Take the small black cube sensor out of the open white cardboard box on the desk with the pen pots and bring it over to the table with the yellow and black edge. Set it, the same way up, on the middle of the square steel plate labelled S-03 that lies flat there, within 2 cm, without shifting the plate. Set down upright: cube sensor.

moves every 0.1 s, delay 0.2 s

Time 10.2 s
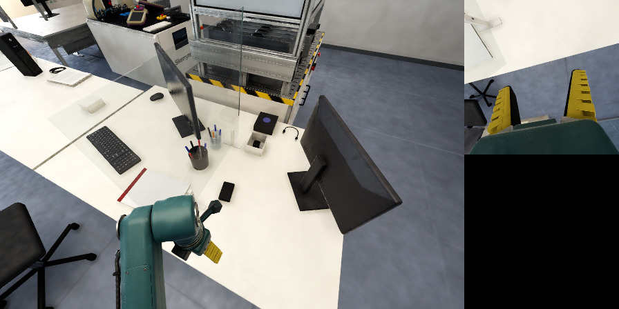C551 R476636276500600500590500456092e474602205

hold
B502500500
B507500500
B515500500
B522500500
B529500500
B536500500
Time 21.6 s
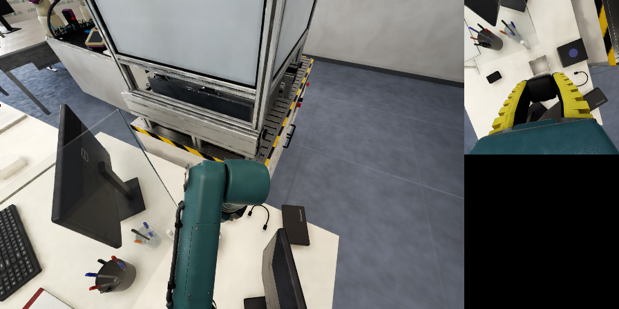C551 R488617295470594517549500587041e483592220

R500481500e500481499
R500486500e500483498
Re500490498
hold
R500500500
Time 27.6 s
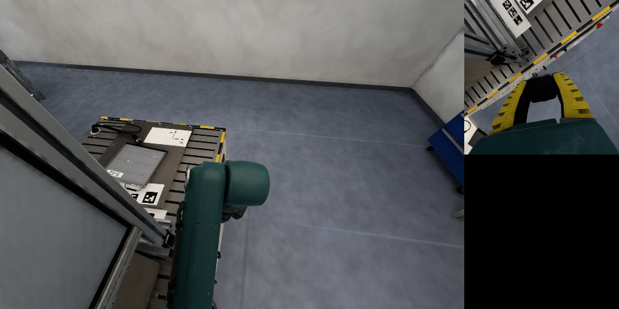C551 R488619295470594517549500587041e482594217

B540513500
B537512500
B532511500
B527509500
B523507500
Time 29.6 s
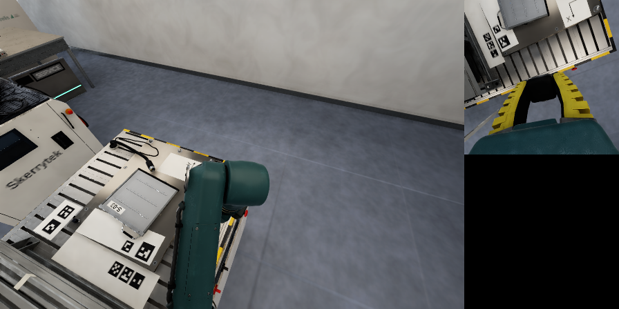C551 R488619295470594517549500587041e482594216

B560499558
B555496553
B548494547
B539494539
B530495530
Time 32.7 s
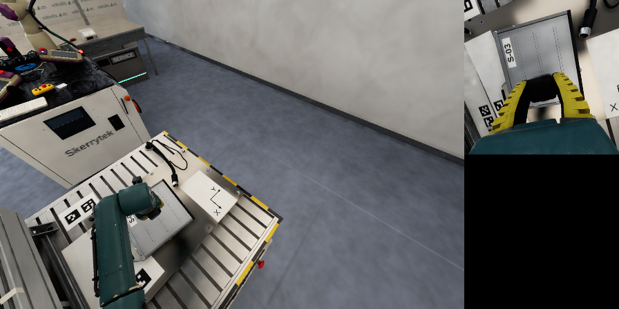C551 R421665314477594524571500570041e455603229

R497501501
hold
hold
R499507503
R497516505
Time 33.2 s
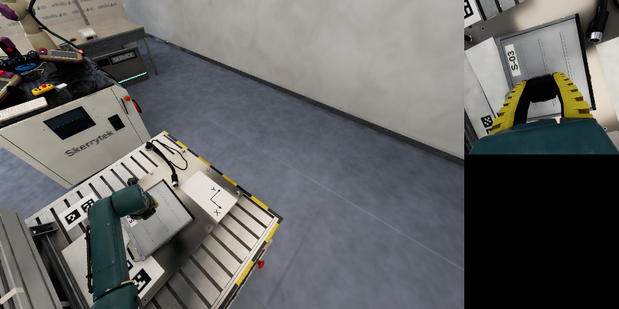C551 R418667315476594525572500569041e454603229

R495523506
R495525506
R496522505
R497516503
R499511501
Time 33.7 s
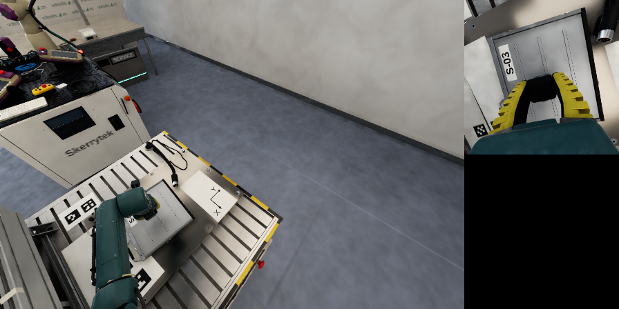C551 R416678317476594525572500569041e451603235

R500509500
R500507501500501500500
R500506501
R500504500
hold
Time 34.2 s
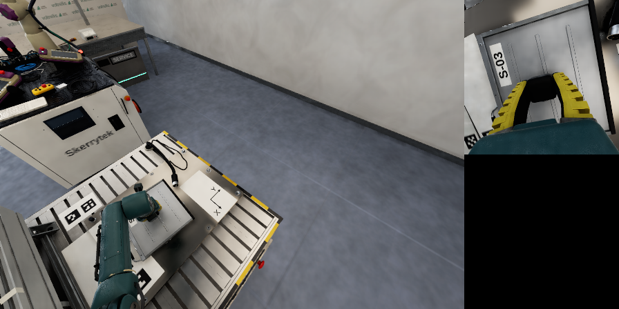C551 R415684318476594525573500569041e449603237

hold
R500503499500500500526
hold
hold
R500499500
hold
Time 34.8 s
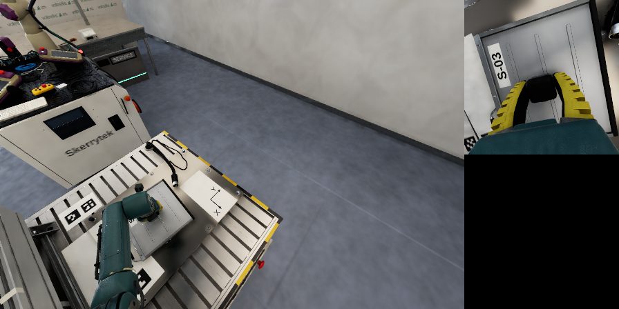C551 R415685318476594525573500568058e449603237

hold
R502494498
R504481495
R508468492500500500505
R512458487
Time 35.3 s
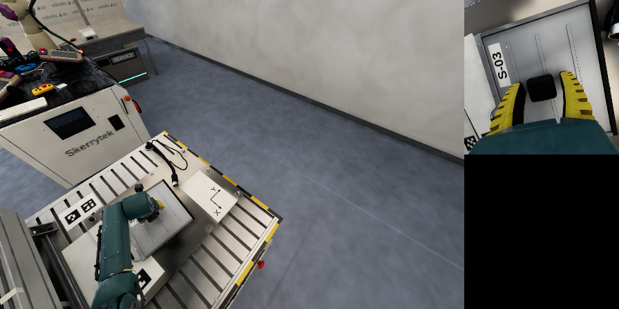C551 R416682318476594525573500568065e451604234

R517454483
R519454480
R518459481
R515468484
R510480490
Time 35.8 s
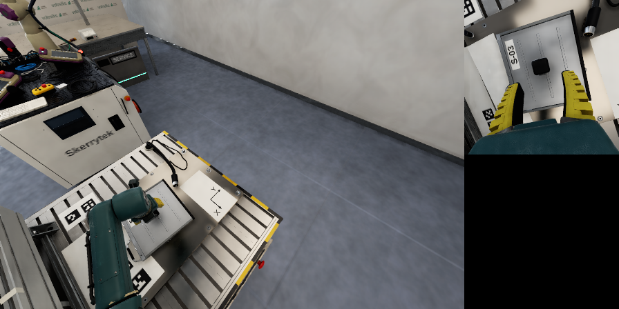C551 R424659309476594526573500568071e459605221

R504491496
hold
hold
hold
hold
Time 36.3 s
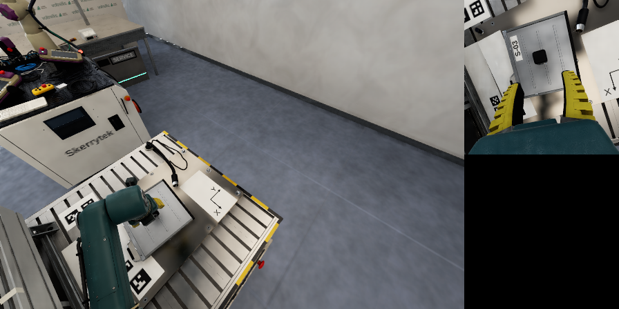C551 R427651305476594525573500568071e461604219

hold
hold
hold
hold
hold
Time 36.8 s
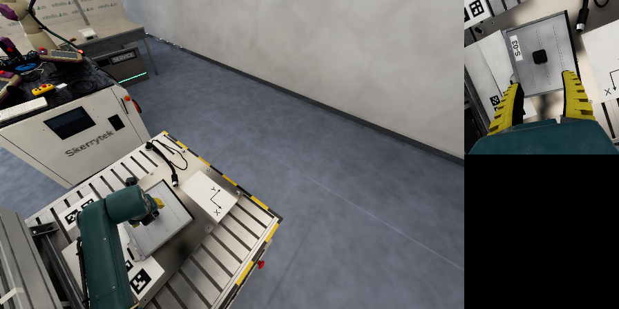C551 R427651305476594525573500568071e461604219

hold
hold
hold
hold
hold
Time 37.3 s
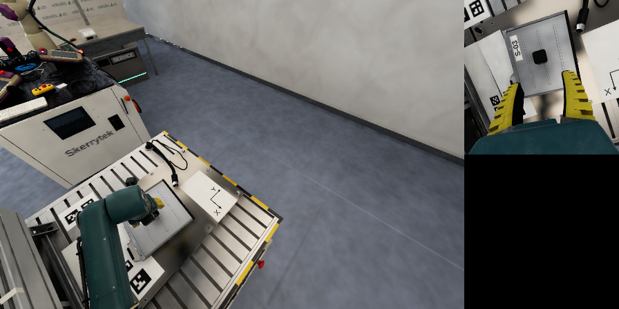C551 R427651305476594525573500569071e461604219

done
